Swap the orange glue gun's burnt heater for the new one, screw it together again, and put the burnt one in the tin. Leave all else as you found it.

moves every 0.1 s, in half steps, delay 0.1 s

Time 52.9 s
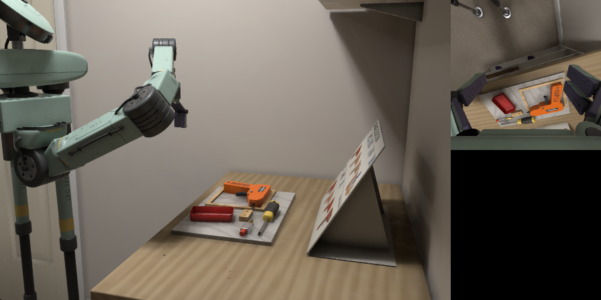C512 R454556592500600500557500582120e455532510

hold
R500494500
R500482500e500482500
R500466500e500464500
R500452500e500452500
R500444500e498448502
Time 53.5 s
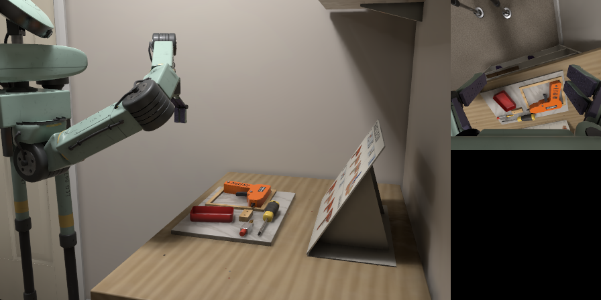C512 R454551592500600500557500582120e455528510

R500446500e498450502
R500452500e500454502
R500456500e500456500
R500462500e500458500
R500472500e502464498
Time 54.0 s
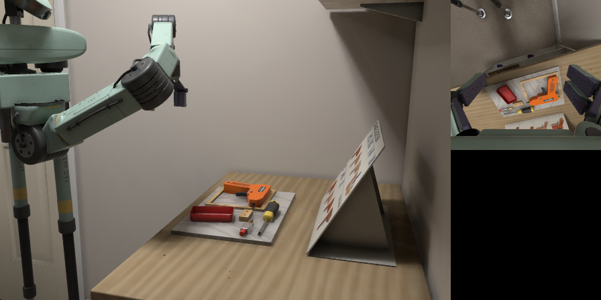C512 R454538593500600500557500582120e455516510

R500488500
hold
hold
hold
hold
R527500483500516500460
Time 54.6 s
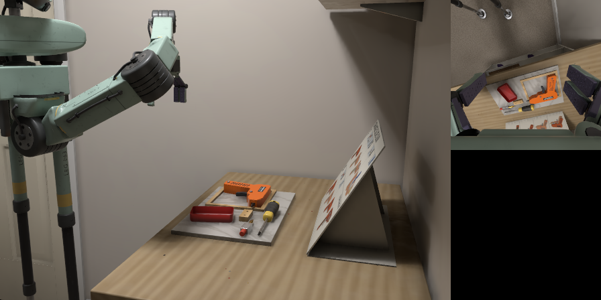C512 R454536592500600500557500582120e455511510

R558500463500536500460
R583500444500552500460
R594500436500560500460
R599498433500562500460
R601498432500562498460
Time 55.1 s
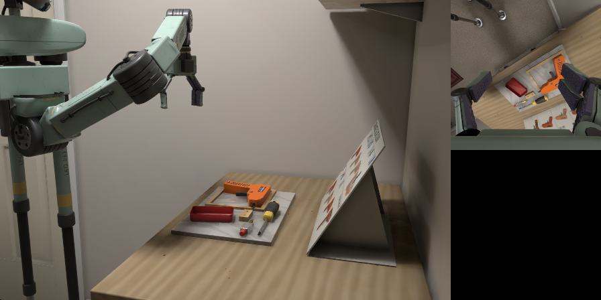C512 R469536583500600500580500560103e451511502

R602500434500562498460
R603500432500564498466
R603500432500564498500
R601502432500564498500
R598514437500562498500
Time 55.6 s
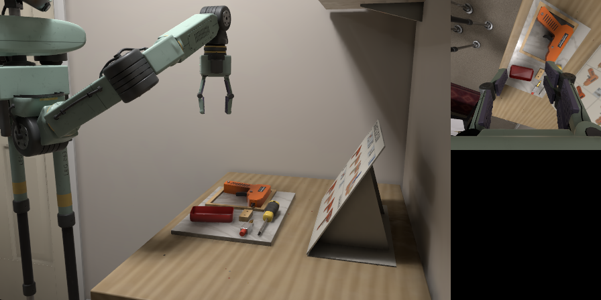C512 R495536565499600500600501508057e448510497

R593532440498554498500
R576564451498534498500
R558592463
R546608471
R540610476
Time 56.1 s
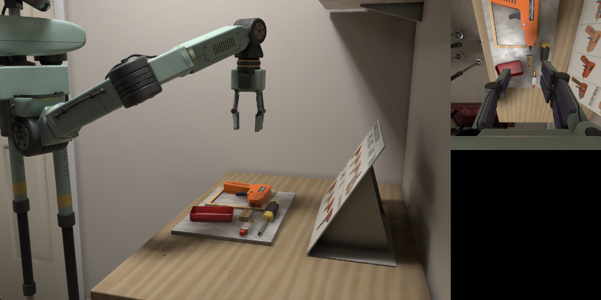C512 R515545552499600500596501470051e451515497

R538612477
R538614475
R538612475
R536608477
R531594480
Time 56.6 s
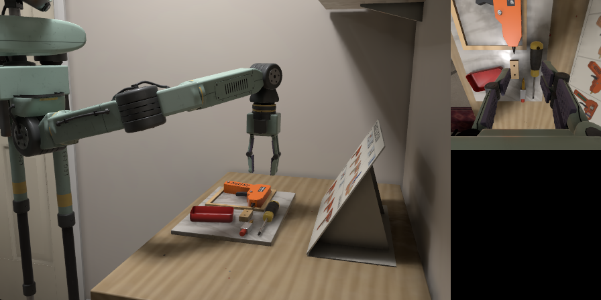C512 R527577544499600500596500470051e454529493

R526572485
R515538491
hold
R500500498
R500500500
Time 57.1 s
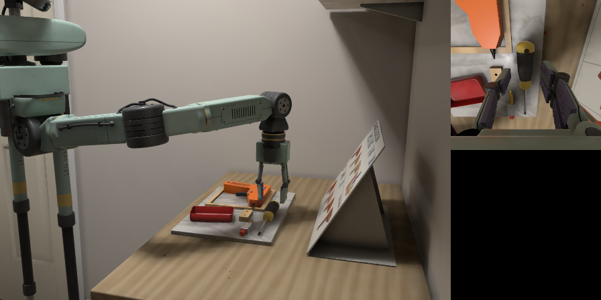C512 R532592541500600500596500471051e456537493

R500504500500500500496
R498518502
R498534500
R498546500
R500544500
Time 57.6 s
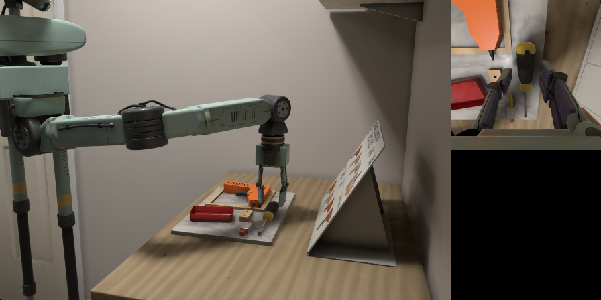C512 R532594541500600500596500471047e455539493

R498534502
R500520500
R500508500
hold
R500500500502500500460
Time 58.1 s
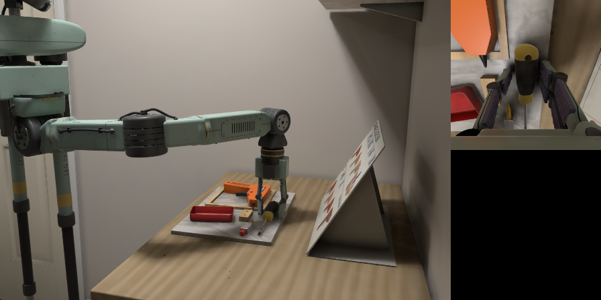C512 R531603541500600500596500471047e456543492

R500500500500500500460
R500500500500500500460
R500500500500500500460
hold
R500500500
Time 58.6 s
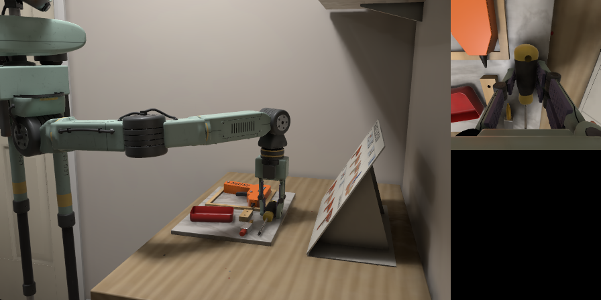C512 R531603541500600500596500471033e455543492

hold
hold
hold
hold
R500472500
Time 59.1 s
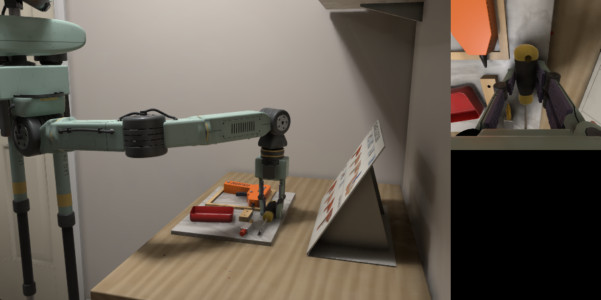C512 R531603541500600500596500471032e455543492

R500444502502504500500
R498428511506516497500
R494438521513532494500
R492448534520550488500e480494471
R489458541526564485500
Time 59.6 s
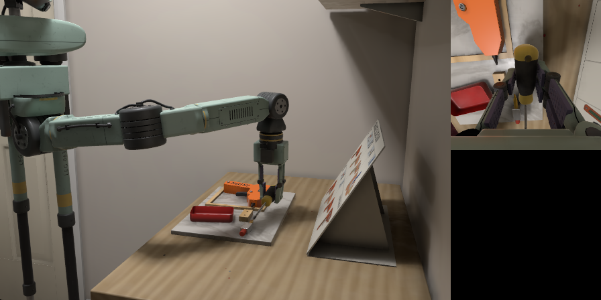C512 R531592543502600503593500463032e454537491

R488460547529572480500
R488462547526574475500
R490462547521574472500
R490462545519572470500
R490460543515574469500e492466499
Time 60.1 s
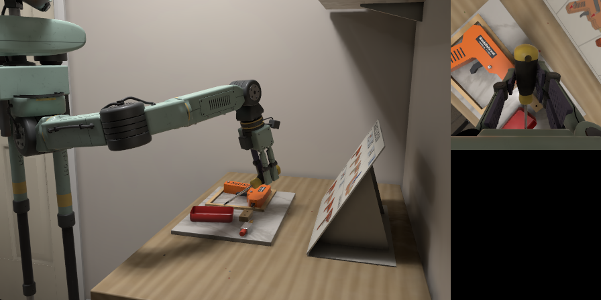C512 R528581555530594516550499414032e447535482

R488462543510574468500
R488464543504574467500
R487472541500570467500
R482490534497556474500
R478516526497538484500
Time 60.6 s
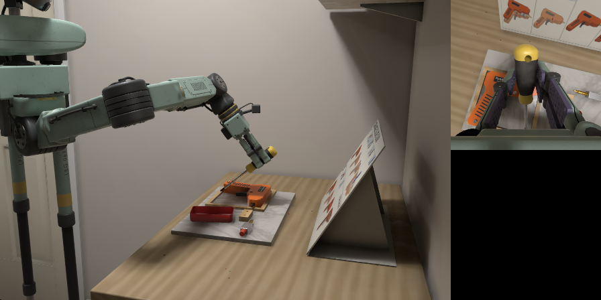C512 R525571566560579492488500401032e449523489

R475536517499520492500
R476542511
R477532506
R483514505
R487498505501500504500
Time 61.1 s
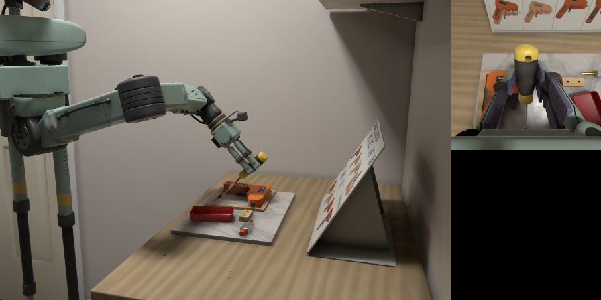C512 R520578570564574480471500404032e454523496

R489492504501500508500
R485486505505500515500
R481482506506498521500
R475476507507498525500
R471476507507500527500
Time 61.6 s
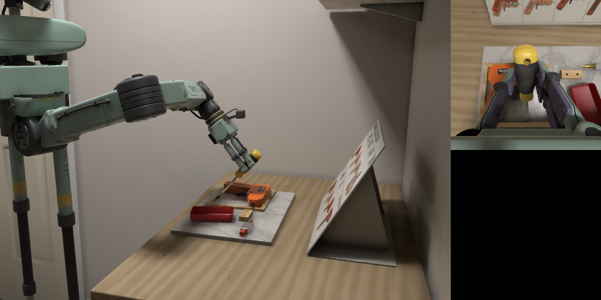C512 R516576571558580482471500404032e453523496

R467474510508500531500
R466476512510500531500
R462478513510500533500
R461482511510502531500
R461484511510500531500
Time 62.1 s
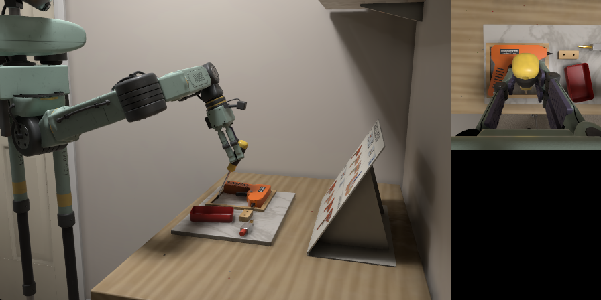C512 R508570574537592489471500404031e453522496

R459486512510500533500
R461488511508500533500
R462492513508500531500
R468494512509500527500
R471496509508500523500
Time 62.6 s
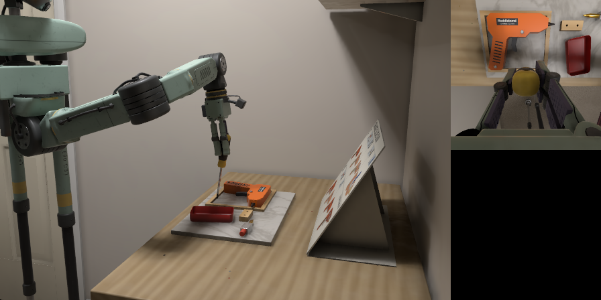C512 R498567577512599496471499404031e455524498

R479498506505500517500
R487500505504500511500e498494500
R494506501e493484497
R498510500e493486497
hold
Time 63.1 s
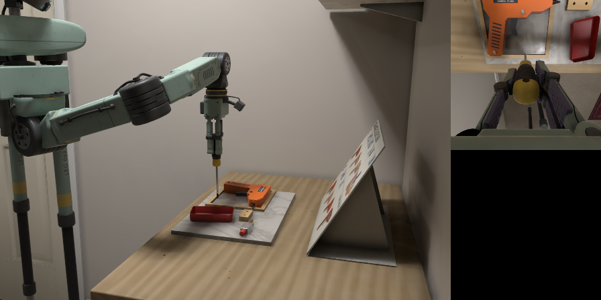C512 R493566578500600500471500404031e455523498

hold
hold
R506488521500518502500
R515470546500534502500
R524454575500540502500
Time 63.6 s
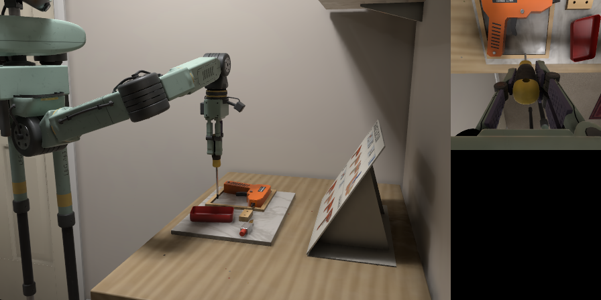C512 R494566579500600500467500406031e455521500

R530450588500542500500
R529460582500542498500
R522474563500538498500
R512488534500526498500
hold
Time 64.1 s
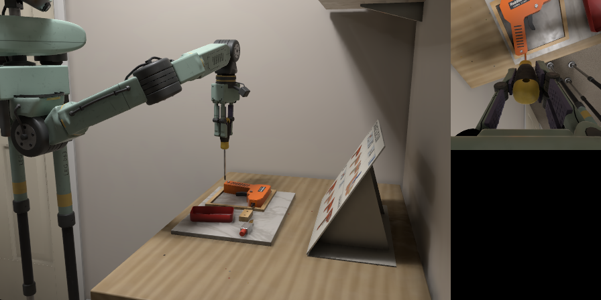C512 R500557597498600500439499421031e459514520

hold
hold
R504502497502472500500
R505506495502444498500
R505508493500432498500
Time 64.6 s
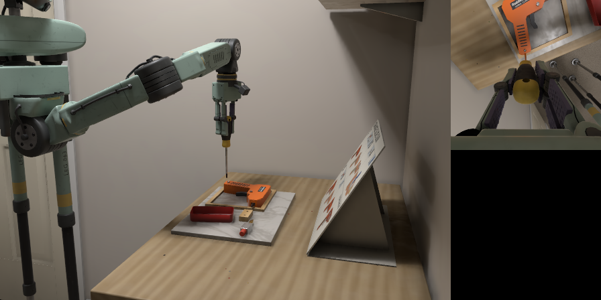C512 R501556600499600500438500422031e460514522

R505508495500434498500
R504514497500458500500
R502516500500484500500
R500512500
hold
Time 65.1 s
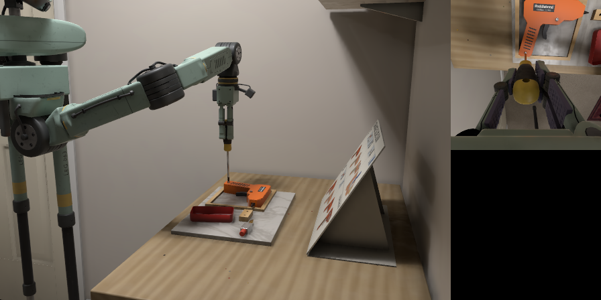C512 R502559599500600500476500403031e461518520

hold
hold
R502504500500452500500
R502504500500404500500
R504504499500378500500e510530500
